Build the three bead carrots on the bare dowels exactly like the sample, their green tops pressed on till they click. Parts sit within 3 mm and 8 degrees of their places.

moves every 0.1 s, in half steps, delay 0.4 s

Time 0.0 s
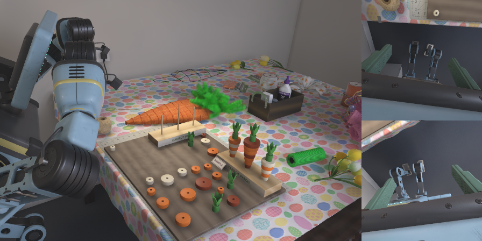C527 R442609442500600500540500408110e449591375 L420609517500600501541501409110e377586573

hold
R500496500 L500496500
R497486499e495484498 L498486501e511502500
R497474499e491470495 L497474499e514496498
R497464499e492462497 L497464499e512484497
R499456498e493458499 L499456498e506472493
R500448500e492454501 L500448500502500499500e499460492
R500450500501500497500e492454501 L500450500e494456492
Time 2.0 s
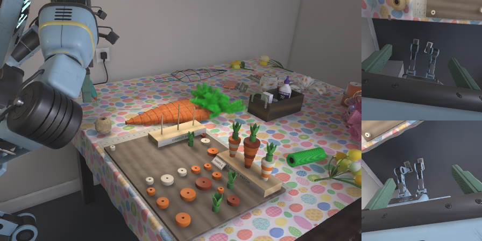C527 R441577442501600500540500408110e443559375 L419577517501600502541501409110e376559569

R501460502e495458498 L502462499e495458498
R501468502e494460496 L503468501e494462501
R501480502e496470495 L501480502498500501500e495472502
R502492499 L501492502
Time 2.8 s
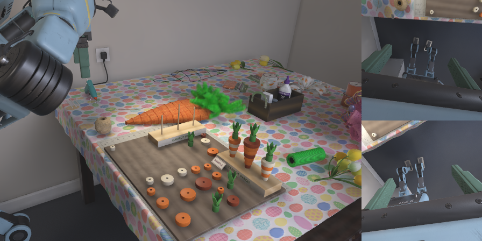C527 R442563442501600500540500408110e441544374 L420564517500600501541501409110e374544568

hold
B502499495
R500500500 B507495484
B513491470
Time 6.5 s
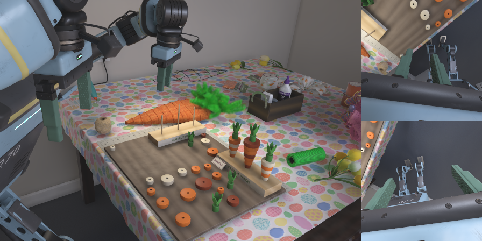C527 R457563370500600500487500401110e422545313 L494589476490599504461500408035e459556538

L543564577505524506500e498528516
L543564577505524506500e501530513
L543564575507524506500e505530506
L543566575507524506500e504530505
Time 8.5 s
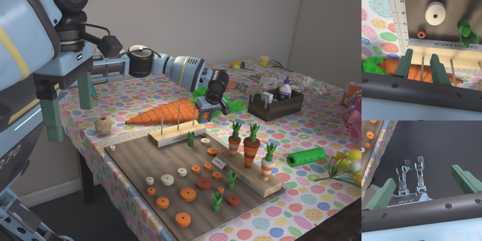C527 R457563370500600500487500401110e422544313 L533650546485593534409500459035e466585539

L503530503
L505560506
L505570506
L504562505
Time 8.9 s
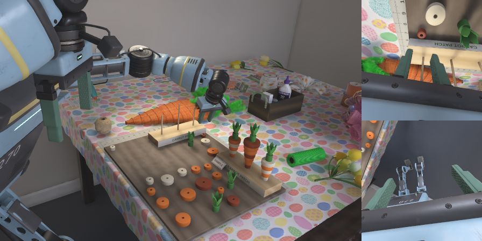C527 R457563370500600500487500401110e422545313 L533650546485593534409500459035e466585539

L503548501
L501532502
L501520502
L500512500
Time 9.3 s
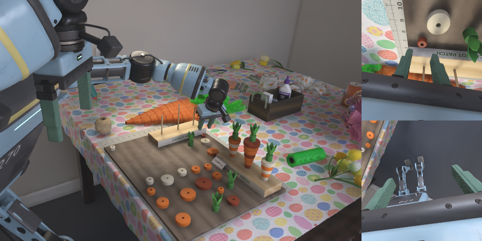C527 R457563370500600500487500401110e422545313 L534662547484593534409500459035e468593535

hold
hold
hold
L500500500500500500476
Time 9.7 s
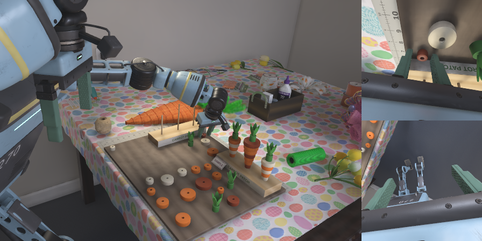C527 R457563370500600500487500401110e422544313 L534668547485593534409500459035e468596533

hold
hold
hold
hold
hold
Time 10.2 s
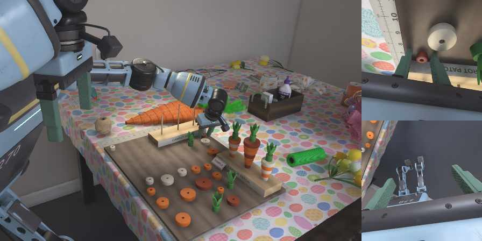C527 R457563370500600500487500401110e422545313 L534669547485593534409500459026e468596533

L497490499
L495474498
L487454495500498500500e490464526
L475434489500494500500e480448538
L463420486500490500500
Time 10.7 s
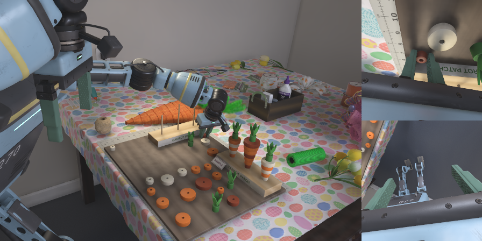C527 R457563370500600500487500401110e422545313 L534669547485593534409500459021e468596534

L456418485500488500500
L450420485499488503500
L448422486499488503500
L445424490499488503500
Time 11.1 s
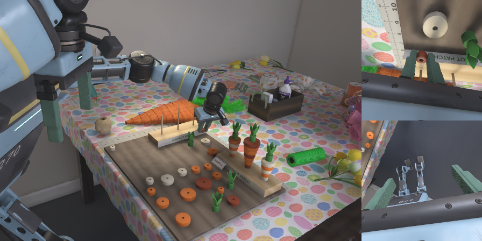C527 R457563370500600500487500401110e422544313 L530657545484593534410501457021e464586542

L443428495501490502500
Re500500500 L449442503500492500500e464476532
L458462510498494501500
L474480512499496503500
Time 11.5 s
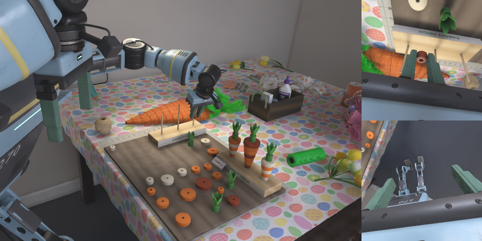C527 R457563370499600500487500401110e422544313 L519639542481593532414500449021e456579552

L490494507
hold
hold
hold
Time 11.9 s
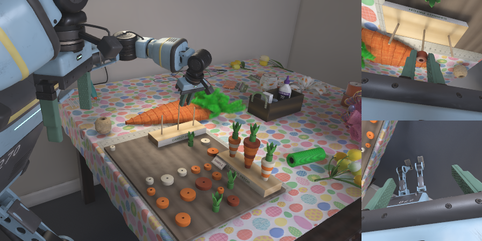C527 R457563370500600500487500401110e422545313 L509628543479593531417500444021e449575558

L493502510
L489504518
L488504521
L492506517
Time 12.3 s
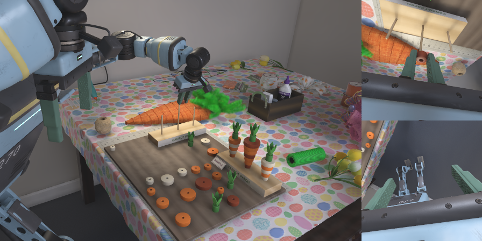C527 R457563370500600500487500401110e422544313 L508628544479593531417500444021e449575558

L495510509
L499514503
L500516500
L500522500
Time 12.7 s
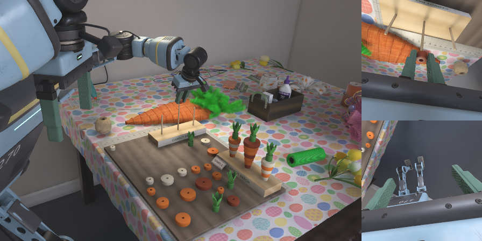C527 R457563370500600500487500401110e422544313 L506629548479593531417500444021e446576560

L500536500
L501548502
L501556502
L500560500e504514498
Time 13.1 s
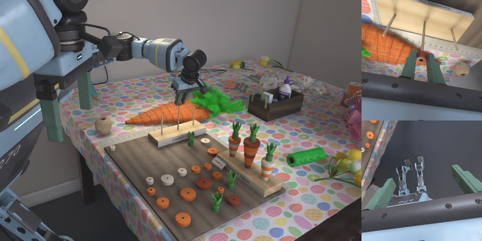C527 R457563370500600500487500401110e422544313 L506633548479593531417500444021e446578561

L500564500e504516498
L500564500e508516494
L500564500
L503558501501498497500
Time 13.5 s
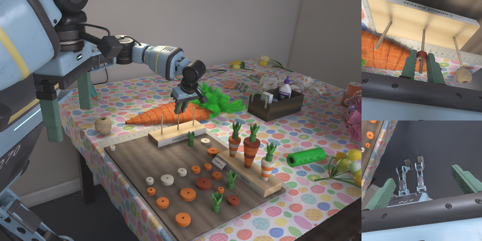C527 R457563370500600500487500401110e422544313 L506645548478593531417499444021e447581560

L501544502
L501516502500500500510
L500504500
hold
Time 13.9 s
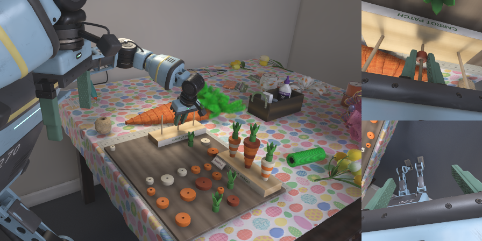C527 R457563370499600500487500401110e422544313 L506659548479593531417500444021e449585559

hold
hold
hold
L496486486
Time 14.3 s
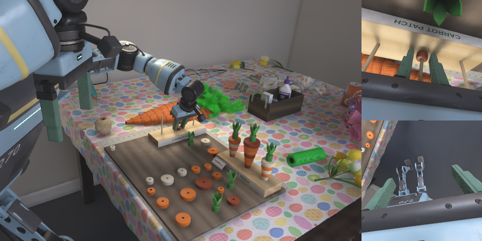C527 R457563370500600500487500401110e422544313 L506661548479593531417500444031e449586559

L492472468500500500510
L488470440
L483474413
L480482402e523488479
L478490402e526488475
L478494402e532494468
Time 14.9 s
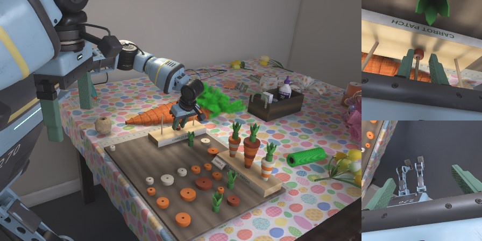C527 R457563370500600500487500401110e422544313 L505657544479593531417500444041e449585558

L479496400e534494463
L479498400
L478500398
L477504401
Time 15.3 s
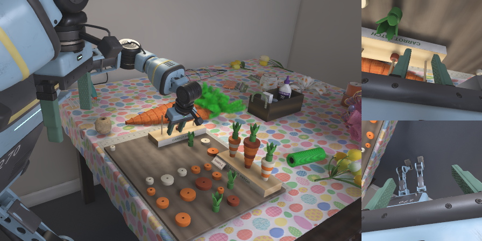C527 R457563370499600500487500401110e422545313 L500654522479593531417500444041e455583553

L479504400
L480506402e536502440
L479504400e537500431
L480506402e533504428
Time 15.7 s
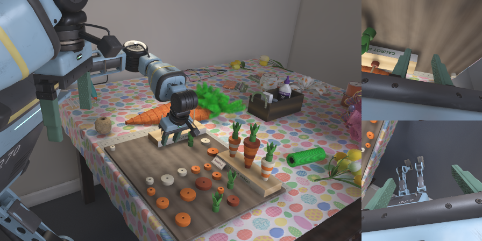C527 R457563370500600500487500401110e422544313 L495653500479593531417500444041e464583542

L478510402e530510425
L479514404e527514424
L481514410e523514424
L486514430
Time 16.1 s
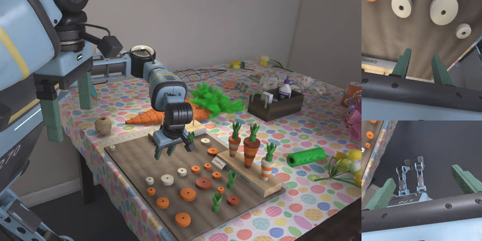C527 R457563370500600500487500401110e422544313 L491655478479593531417500444041e472584527

L489514452
L492512477
L499504494
hold
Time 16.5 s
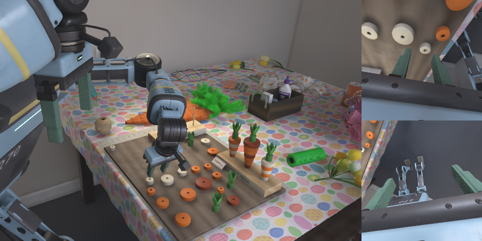C527 R457563370499600500487500401110e422544313 L486657458479593531417500444041e477587512

hold
L497520497
L494540492
L495542494
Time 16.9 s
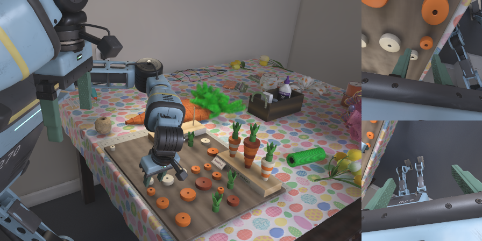C527 R457563370500600500487500401110e422545313 L485659453479593531417500444041e477588509

L498532496
L499522498
L498512501
hold
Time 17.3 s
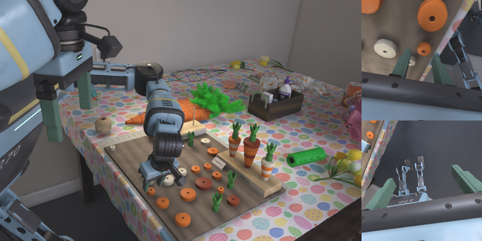C527 R457563370500600500487500401110e422545313 L484666452479593531417500444041e477592507

hold
L500500500501500502476
hold
L500500500500500500500
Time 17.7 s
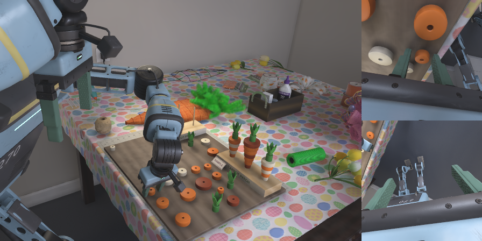C527 R457563370500600500487500401110e422545313 L484669452479593531417500444041e477594507

L500500500
L501498502
L505484511
L510468526e497472528
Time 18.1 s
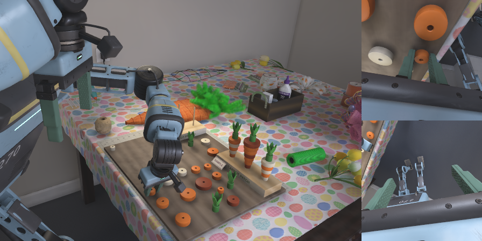C527 R457563370500600500487500401110e422545313 L484669452479593531417500444027e477594507

L518454554
L526448576
L529450588
L529454592
L529456592e473470567
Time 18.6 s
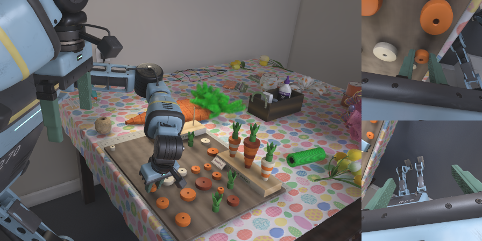C527 R457563370500600500487500401110e422545313 L486664456479593531417500444027e476589513

L530458592e470470564
L530460592e468478560
L529462594e466480557
L529462594
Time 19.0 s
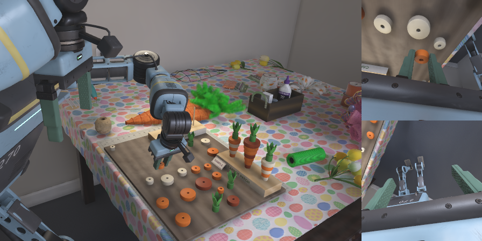C527 R457563370500600500487500401110e422545313 L492653476479593531417500444027e471583529

L528462595
L528462595
L528464595
L527466598e465488535
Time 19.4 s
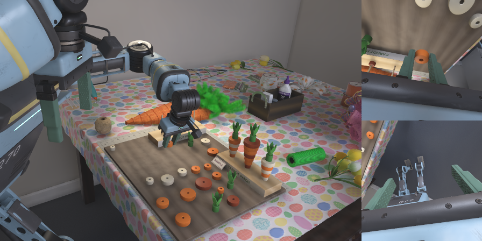C527 R457563370500600500487500401110e422545313 L499644496478593531417500444027e463579542

L527466598e468488532
L521468596e471492528
L518470593e473490523
L512478576
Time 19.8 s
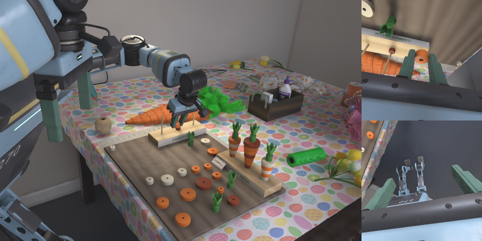C527 R457563370500600500487500401110e422545313 L505636518478593531417500444027e456577551

L503486556
L500490529499502498500
hold
hold
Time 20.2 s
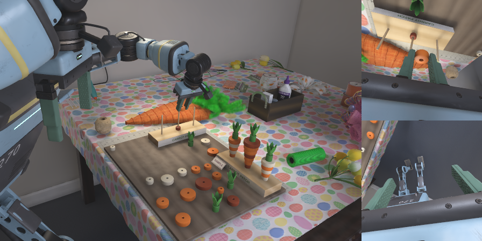C527 R457563370499600500487500401110e422545313 L509630538478592531418499443027e451575556

hold
L493502510
L487504519
L486504522
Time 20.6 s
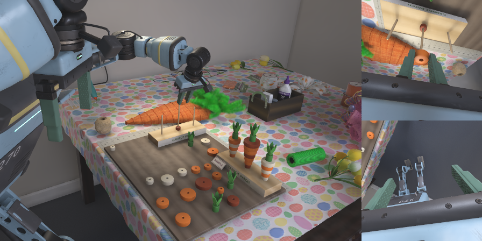C527 R457563370500600500487500401110e422545313 L509628544479593531417500444027e449575557

L490506516
L493510510
L497514503
L500518500
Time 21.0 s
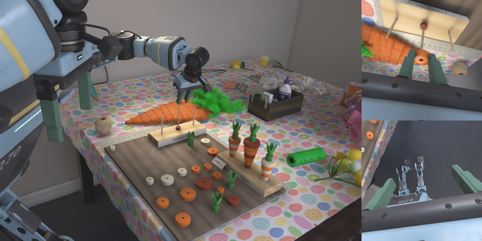C527 R457563370500600500487500401110e422545313 L507628546479593531417500444027e447576560

L500524500
L500538500
L500552500
L502566499500498500500
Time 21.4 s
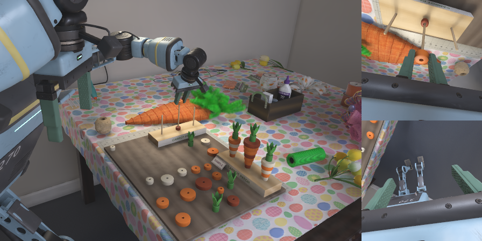C527 R457563370500600500487500401110e422545313 L506631548479593531417500444027e446577561

L502572499e510514493
L501574502
L501570502
L501548502
